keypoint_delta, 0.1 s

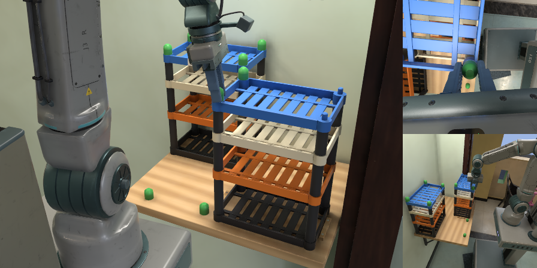R 27 370 868, 17 98 -5, -30 0 -96, 24. Base. Camera 1473, -1 47 88, 100 3 0

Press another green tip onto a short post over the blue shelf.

R500497499493499478507499523 B500500500
